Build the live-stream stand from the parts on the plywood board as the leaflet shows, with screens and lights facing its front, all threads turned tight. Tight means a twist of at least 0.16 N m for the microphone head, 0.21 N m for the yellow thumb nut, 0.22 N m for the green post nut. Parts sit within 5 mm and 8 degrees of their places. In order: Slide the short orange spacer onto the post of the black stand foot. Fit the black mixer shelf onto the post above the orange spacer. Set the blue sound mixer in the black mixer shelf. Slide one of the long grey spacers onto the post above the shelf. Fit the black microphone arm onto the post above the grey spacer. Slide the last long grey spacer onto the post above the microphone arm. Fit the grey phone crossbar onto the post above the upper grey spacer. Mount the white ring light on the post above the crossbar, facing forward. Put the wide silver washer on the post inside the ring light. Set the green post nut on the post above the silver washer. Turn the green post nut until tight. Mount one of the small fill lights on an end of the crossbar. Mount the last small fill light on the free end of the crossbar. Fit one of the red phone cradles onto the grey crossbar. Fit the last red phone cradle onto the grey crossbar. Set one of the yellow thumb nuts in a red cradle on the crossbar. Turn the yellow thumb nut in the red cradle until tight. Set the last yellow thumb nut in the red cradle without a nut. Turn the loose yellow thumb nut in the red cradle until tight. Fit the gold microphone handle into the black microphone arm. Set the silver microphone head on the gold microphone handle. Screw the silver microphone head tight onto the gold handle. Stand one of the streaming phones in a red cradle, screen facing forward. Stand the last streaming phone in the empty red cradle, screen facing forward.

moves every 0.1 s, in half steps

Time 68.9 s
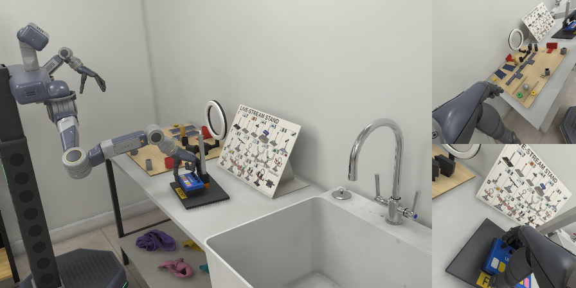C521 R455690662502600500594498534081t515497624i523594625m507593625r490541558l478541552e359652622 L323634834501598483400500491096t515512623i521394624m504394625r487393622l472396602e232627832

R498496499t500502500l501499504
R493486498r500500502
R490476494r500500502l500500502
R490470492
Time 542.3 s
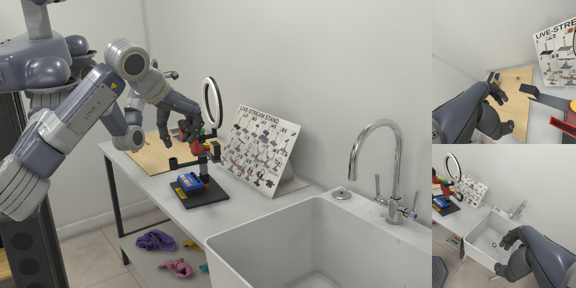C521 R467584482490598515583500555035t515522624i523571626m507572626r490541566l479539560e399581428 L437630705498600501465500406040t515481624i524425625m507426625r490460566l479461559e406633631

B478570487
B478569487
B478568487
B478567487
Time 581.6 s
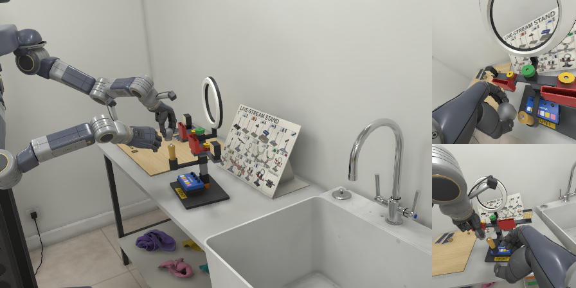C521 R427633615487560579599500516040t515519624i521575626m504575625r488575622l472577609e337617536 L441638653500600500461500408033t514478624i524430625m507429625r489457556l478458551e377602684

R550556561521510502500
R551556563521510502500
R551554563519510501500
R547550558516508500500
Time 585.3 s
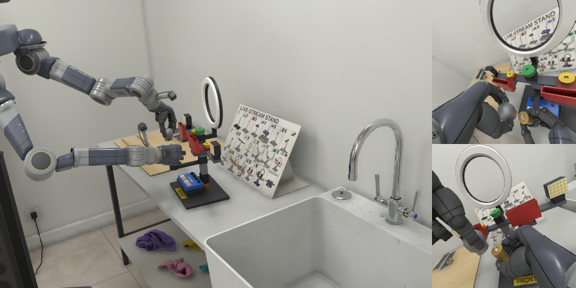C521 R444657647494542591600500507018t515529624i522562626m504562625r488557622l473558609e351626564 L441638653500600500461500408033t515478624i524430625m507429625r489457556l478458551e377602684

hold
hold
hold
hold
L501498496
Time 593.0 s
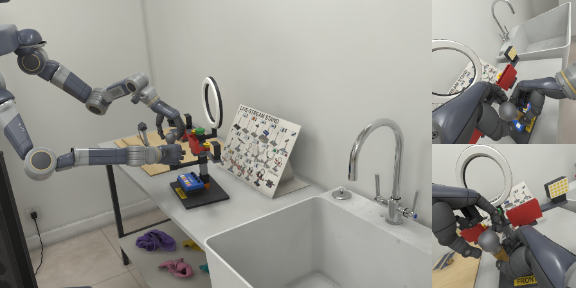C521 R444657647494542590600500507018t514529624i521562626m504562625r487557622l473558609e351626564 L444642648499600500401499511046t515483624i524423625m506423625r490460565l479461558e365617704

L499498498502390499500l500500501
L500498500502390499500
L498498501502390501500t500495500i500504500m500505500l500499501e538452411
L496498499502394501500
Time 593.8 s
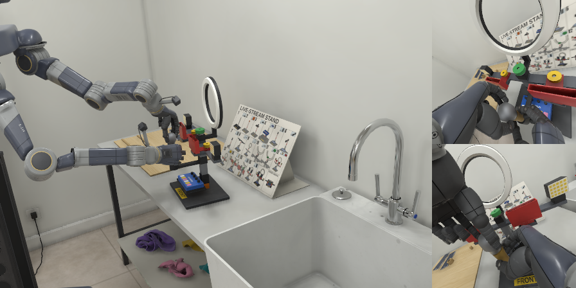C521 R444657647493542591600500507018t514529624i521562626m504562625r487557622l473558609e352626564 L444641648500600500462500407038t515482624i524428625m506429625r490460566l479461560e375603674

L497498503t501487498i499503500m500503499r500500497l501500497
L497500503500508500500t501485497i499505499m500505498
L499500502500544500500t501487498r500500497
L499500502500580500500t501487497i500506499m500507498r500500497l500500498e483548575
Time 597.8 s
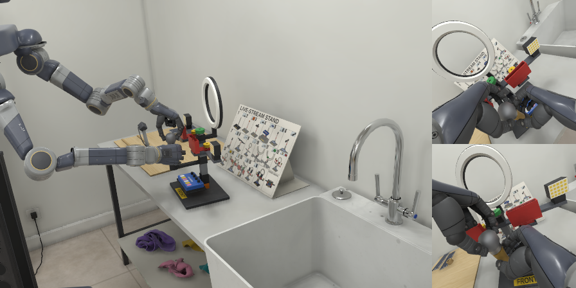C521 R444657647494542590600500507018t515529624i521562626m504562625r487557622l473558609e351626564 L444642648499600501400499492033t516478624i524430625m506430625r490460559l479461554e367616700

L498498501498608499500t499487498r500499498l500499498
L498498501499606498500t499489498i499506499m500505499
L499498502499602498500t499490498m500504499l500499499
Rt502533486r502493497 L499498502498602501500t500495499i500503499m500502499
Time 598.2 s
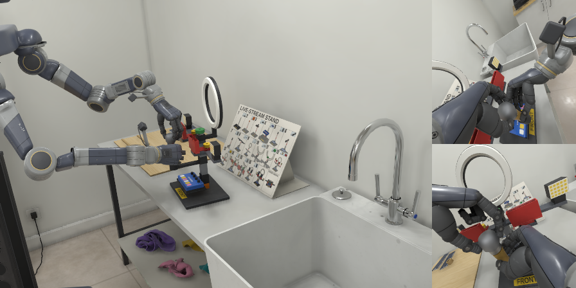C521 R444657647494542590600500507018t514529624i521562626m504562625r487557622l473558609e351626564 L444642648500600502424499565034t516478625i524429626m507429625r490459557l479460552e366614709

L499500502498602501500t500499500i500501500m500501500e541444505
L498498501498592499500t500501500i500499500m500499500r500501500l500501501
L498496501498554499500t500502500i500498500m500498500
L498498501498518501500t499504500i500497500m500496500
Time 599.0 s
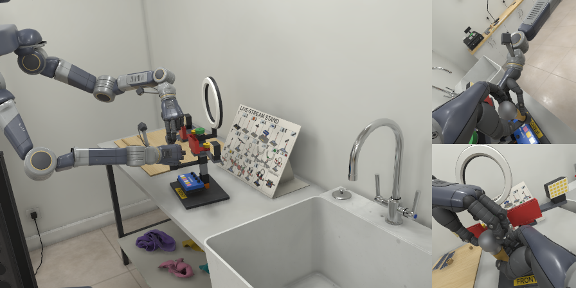C521 R444657647494542590600500507018t515529624i521561626m504562625r488557622l473558609e351626564 L444642648500600500477500597047t516484625i524422626m507422625r490461560l479461555e373604708

L495500497500452500500l500500503e473540501
L493500498500414500500r500499503l500500503e452570491
L496498499500398500500r500500502l500499503
L498498501502396499500r500500502l500500502
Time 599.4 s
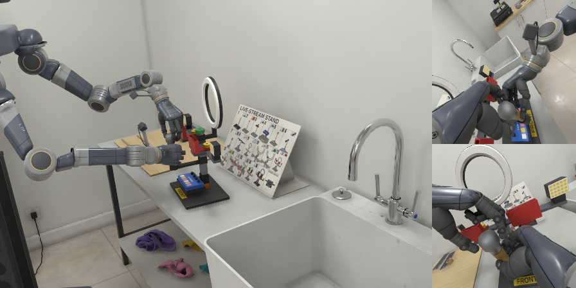C521 R444657647494542590600500507018t515529624i521561626m504562625r488557622l473558609e351626564 L443642648499600500430499571047t515484625i524422626m507422625r491460565l479461558e365616707

L498498499501396498500
L497498497501394498500
L499500498502392499500
L499498498502392499500
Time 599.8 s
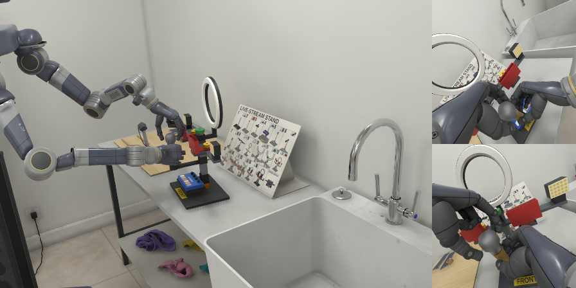C521 R444657647494542590600500507017t515529624i521561626m504562625r488557622l473558609e351626564 L444642648499600500400499499047t515484625i524422626m507422625r491460566l479461559e364619699

L498498499502390499500
L498498501502390499500t500497500i500503500m500503500e537456417
L498498501502392499500t500494500i500506500m500505500
L498498501502396499500m500505500
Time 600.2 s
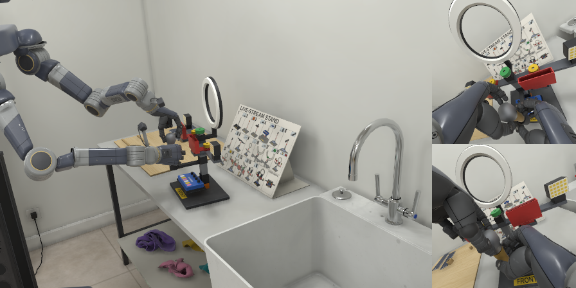C521 R444657647494542590600500507017t515529624i521562626m504562625r488557622l473558609e351626564 L444642648500600499434499425043t515482625i524425626m507425625r491460566l479461559e371611681

L496498499502428501500t500499500i500505500m500505500
L496496499502470499500t500496499i499501499m500501499
L497498503500494500500t501491498i499502499m500502499r500500498l500499498
L497498503500502500500t501486497i499504499m499504498r500500497l501500497
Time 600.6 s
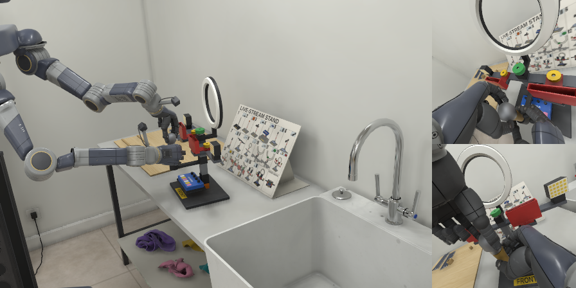C521 R444657647494542590600500507017t515529624i521562626m504562625r488557622l473558609e351626564 L444642648500600500461500408036t515480624i523428625m507428625r491460565l479461559e374604672

L497498503500530500500i500505499l501499497
Ri499478491r500494497 L497498503500570500500t501487498i500508499m500507499r500500497l501499497
L497498503500594500500m500507499r499500497l500500498e476554586
L497498503498606501500i499507499l500500498
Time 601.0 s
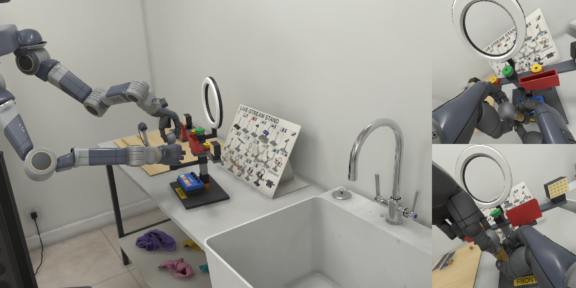C521 R444657647494542590600500507017t515529624i520562626m504562625r488557621l473558609e351626564 L444642648500600501426500433034t516478624i524430625m506430625r490460561l479460555e370613684

L497498503498610501500t500486497m500505498r500500497l500500498
L496498501499612498500t499487497l500499498
L498498501499612498500t499488498i499506499r500499497l500499498e478514570
L498498501500612500500t499489498l500499498
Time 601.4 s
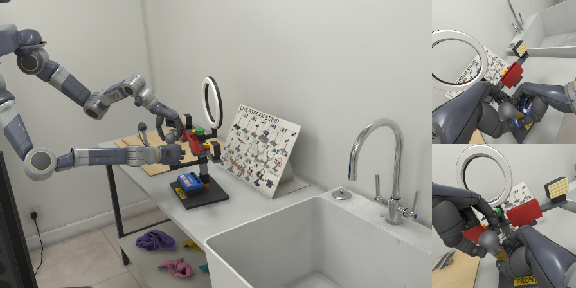C521 R444657647494542590600500507018t514529624i520562626m504562625r488557621l473558609e351626564 L443642648499600501401499510034t516478624i524429625m506429625r490460558l479459553e364619700

L498498501498610501500
L498498501498608499500r500499499l500499498
L498498501498606499500t499494499i500503499m500503499l500500499
L499498502498606501500t500499500i500501500m500501500r500500501l500500501
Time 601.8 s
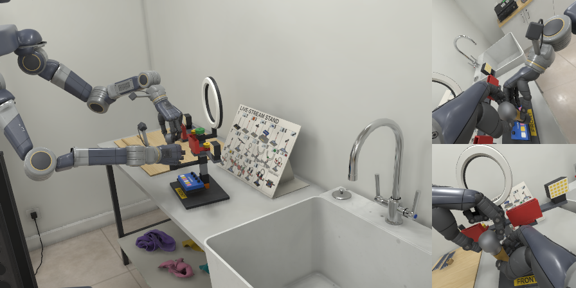C521 R444657647494542590600500507018t514529624i520561626m504562625r488557621l473558609e351627564 L443642648500600502439499580034t516478624i524429625m506429625r490458557l478458551e367614707

L498496501498588499500t500501500i500499500m500499500r500501501
L498496499496546499500t500503500i500497500m500497500
Rt503533486r501495498 L498498499498496501500t500504500i500496500m500496500
L496498501500442500500t500505500i500495500m500495500r500500501l500501501
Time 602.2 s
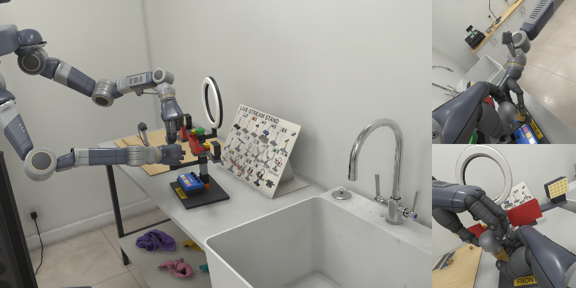C521 R444657647494542590600500507017t515529624i520561626m504562625r488557621l473558609e351626564 L444642648500600500471500596040t516481624i524426625m506426625r490459558l478459552e371609706

L496498501500408500500r500500503l501502503
L496498499500396500500t499502500r500501504l500501502
L498498499500394500500l501502503e478526487
L499498498500396500500r500500502l501502503
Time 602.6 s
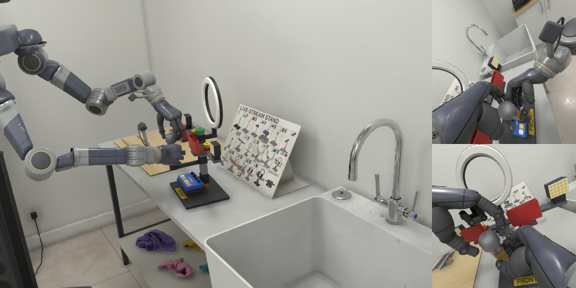C521 R444657647494542590600500507017t515529624i520561626m504562625r488557621l473558609e351626564 L443642648499600500413499550047t515484625i524422625m506423625r490460562l478460555e364618706

L499498498502396499500r500500502l501501503
L499500498502392499500r500500502
L498500499502390499500r500500502
Rr500496498 L498498499502390499500r500500502l500500501e536464421
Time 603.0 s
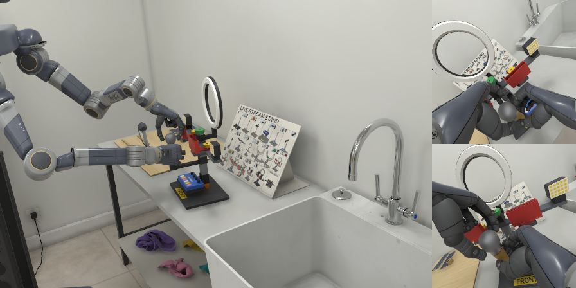C521 R444657647494542590600500507017t515529624i520561626m504562625r488557621l473558609e351626564 L444642648500600499404499472047t515484625i524422625m506423625r490460564l479462558e366617694

L498498499502390499500t500495500i500505500m500505500r500500502l500499502
L498498501502394501500
L498498501502402501500t500495500i500505500
L496498499502438501500t500499500i500501500m500499500
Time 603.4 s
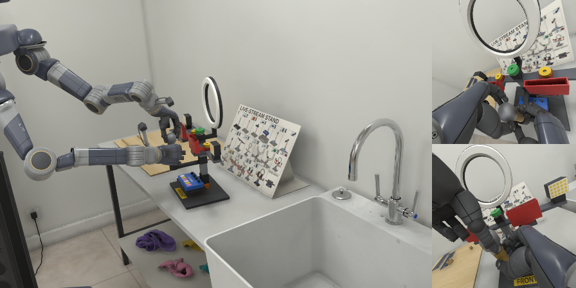C521 R444657647494542590600500507017t515529624i520562626m504562625r488557621l473558609e351626564 L444642648500600500453500412039t514481625i524427625m506427625r490460566l479461560e373606675

L494498500500478500500t501495499i500501500m500501500r500500499l500500499
Lt501491498i500503499m500503499r500500497l500500497
Lt501485497i499507499m500508498
Lr500500497l501500497
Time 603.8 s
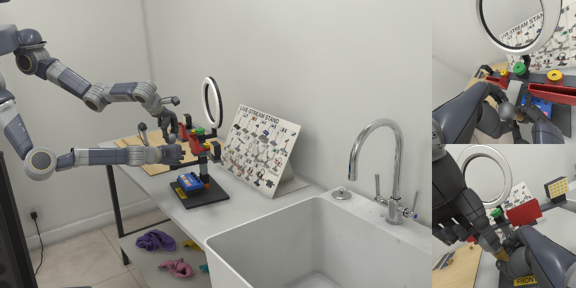C521 R444657647494542590600500507017t515529624i520562626m504562625r488557621l473558609e351626564 L444642648500600500462500408034t515478624i524428625m506429625r490460563l479461557e374604673

Li499507499r500500497l501499498
Ri500477490m500492497r500497499 L499498502500520500500t501486498i499507499l501499498
L499498502500560500500r500500497l500500498
L499498504500590500500t501486497r500500497l500500498e481552580
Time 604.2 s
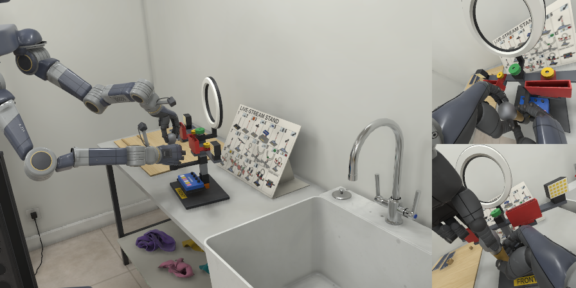C521 R444657647494542590600500507017t515529624i519562626m504562625r488557621l473558609e351626564 L444642648500600500444500417034t515478624i523429625m506430625r491460561l479460555e372608678

L497500505500604500500
L497500503500608500500t500489497i500505498m500504499r500499498l500499498
L496500501500610500500t500490498i500505499l500499498e469530581
L498500501499610498500t500489498i500506499
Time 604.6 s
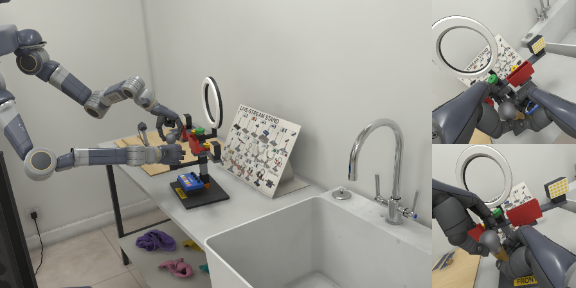C521 R444657647494542590600500507017t515529624i519562626m504562625r487557621l473558609e351626564 L444642648499600501401499483034t516478624i524429625m506429625r491460558l479459552e366618696

L498498501498608499500t500487498i499507499m500505499r499499499
L498498501498608501500t500487497l500499499
L499498502498606499500i499508498r499499499
L499498502498606499500t500490498i499506499m500505499
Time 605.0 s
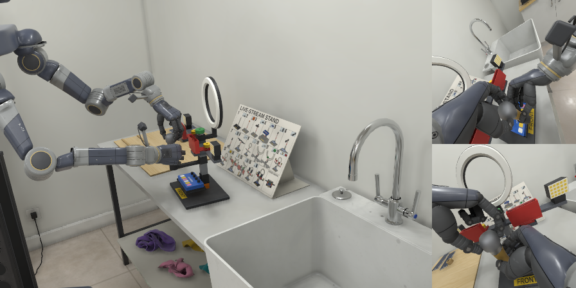C521 R444657647494542590600500507017t515529624i519562626m504562625r487557621l473558609e351626564 L444642648499600501420499560033t516477624i524428625m506429625r490459557l478458551e364617707

L498498501498606501500t500497500i500502500m500502500l500501500
L500498500498600501500t500501500i500499500m500499500r500501501
L498498499496564499500t500502500i500498500m500498500
Rt502533486r501498500 L498498499498518499500t499503500i500497500m500497500
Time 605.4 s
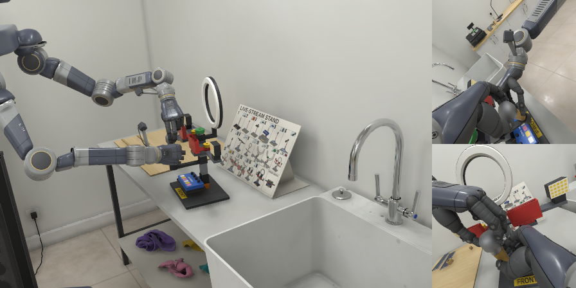C521 R444657647494542590600500507017t515529624i519561626m504562625r487557621l473558609e351626564 L444642648500600501474500597037t516479624i524426626m506427625r490459557l478459551e372608706

L496498501500464500500t499504500i500496500m500496500
L496498501500422500500t499505500m500496500r500500502l500500503e464540520
L496498499500404500500r500499505l501501503
L498498499500400500500r500500505l501502504
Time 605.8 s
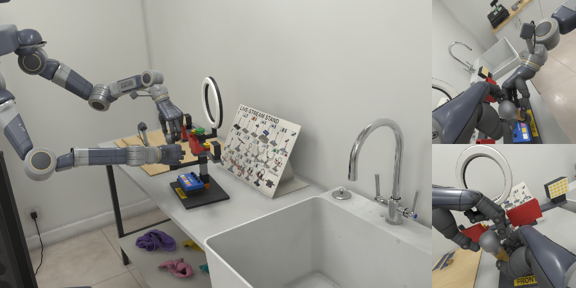C521 R444657647494542590600500507017t514529624i519562626m504562625r488557621l473558609e351626564 L444642648500600501433499574046t515483624i524423626m506423626r490459559l478460554e366615708

L498498499500398500500l501501505
L498500499500396500500r500500502
L499500498500394500500r500500502
L499500498502392499500r500500502l500500502e525484439
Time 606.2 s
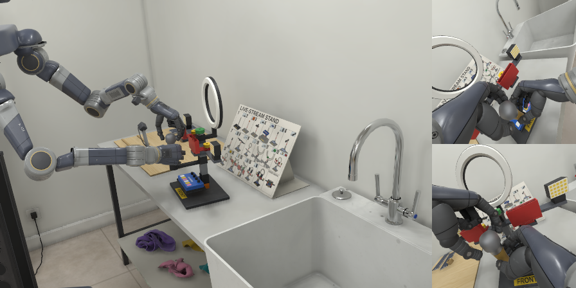C521 R444657647494542590600500507017t514529624i519562626m504562625r488557621l473558609e351626564 L444642648499600500400499505047t515484624i524422626m506423626r490459564l479461558e364619701

L499498498502390499500r500500502
L498498499502390499500r500500502
L498498499502392501500t500495500i500506500m500505500
L498498501502396501500
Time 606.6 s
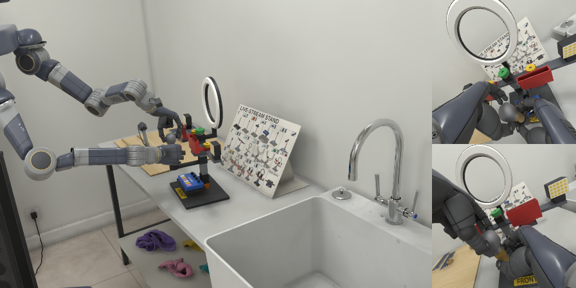C521 R444657647494542590600500507017t514529624i519562626m504562625r488557621l473558609e351626564 L444642648500600500429500430045t515484624i524423626m506423626r490459566l478461560e371611684

L496498499501416502500t500499500i500506500m500505500
L496498499501456502500t501498500i500501500m500500499
Lt501494499i500502499m500501499r500500499l501500499
Lt501489499i499504499m500503499r500500497l501500497
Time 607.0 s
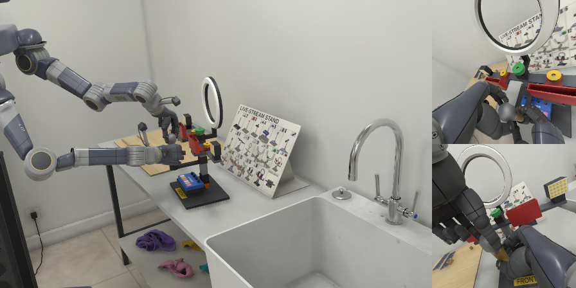C521 R444657647494542590600500507017t514529624i519562626m504562625r488557621l473558609e351626564 L444642648499600500461500408038t515481624i524429625m506427625r490459566l479461560e374604673

L497500503500518500500t501486498i499505499m500505499
L497500503500558500500r500500497e489538557
L497498503500590500500t501486497i499508498m500506498r500500497l501500497
L497500503500604500500
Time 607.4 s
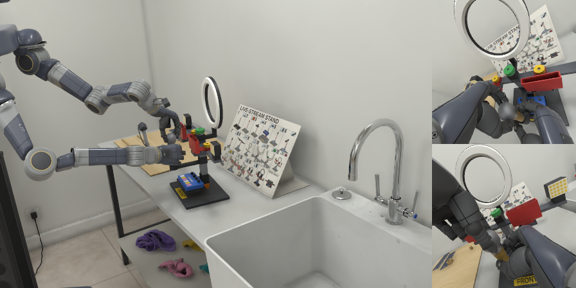C521 R444657647494542590600500507017t514529624i519562626m504562625r488557621l473558609e351626564 L444642648499600500429500429034t516478624i523429625m506429624r490460562l479461556e371611683

L497500503500610500500t500486497m500506499r500500497
L497498503498612501500r500500497l500500498e469532583
L499498502498610499500i500508499l500500498
L498498501499608498500t499486497r500499497
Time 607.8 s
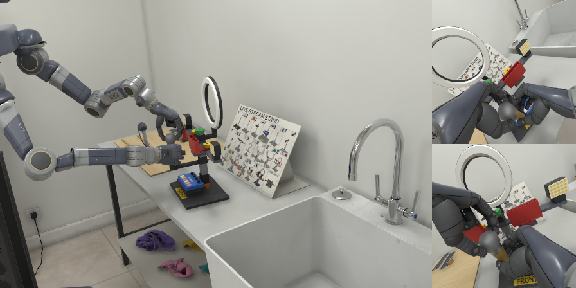C521 R444657647494542590600500507017t514529624i519562626m504562625r488557621l473558609e351626564 L444642648499600501400499504033t516478624i523430625m506430625r490460559l479461553e365618700

L498498501499606498500l500499498
L498498501498604499500
L499498502498602501500t499490498i499506499m500504499
L499498502498604501500t500496500i500502500m500502500l500500501
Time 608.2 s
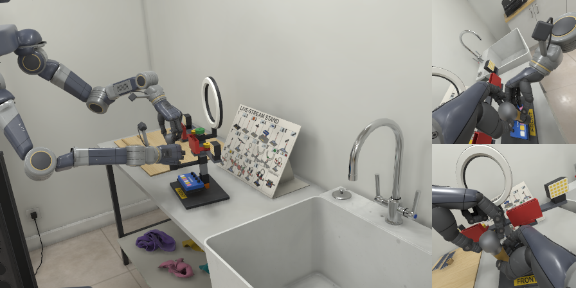C521 R444657647494542590600500507018t514529624i519562626m504562625r488557621l473558609e351626564 L444642648500600501432499573034t515478624i524430626m506430625r490459557l479460552e366615708

L499498502498602501500t500501500i500499500m500499500r500500501l500501501
L498498501498570499500t500502500i500498500m500498500
L498498499498528499500t500503500i500497500m500497500
L496498499498506501500t500504500i500497500m500496500
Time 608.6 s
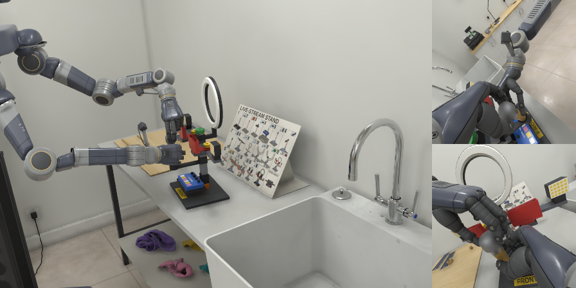C521 R444657647494542590600500507017t514529624i519562626m504562625r488557621l473558609e351626564 L444642648501600500476500597038t516480624i524427626m506427625r490459558l478461553e372607706

Li500495500m500495500r500500502l500500503
Lt499503500r500500504
Li499498500r500501503l501501503
Lr500500502l501501503
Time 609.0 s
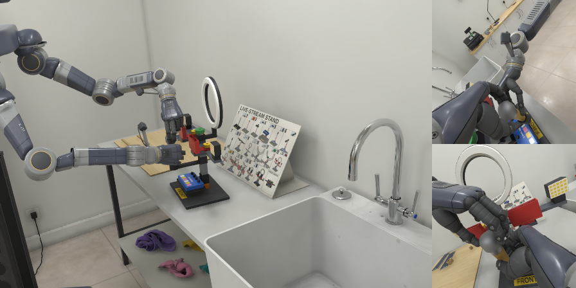C521 R444657647494542590600500507017t514529624i519562626m504562625r488557621l473558609e351626564 L444642648500600500477500597046t515484624i524422626m506422625r490459561l478461555e372607706

L498498501500476500500r500500502e491508513
L498500499500434500500r500500502e468540511
L496502499502406499500l500500502
L496498499500396500500r500500502e461550486
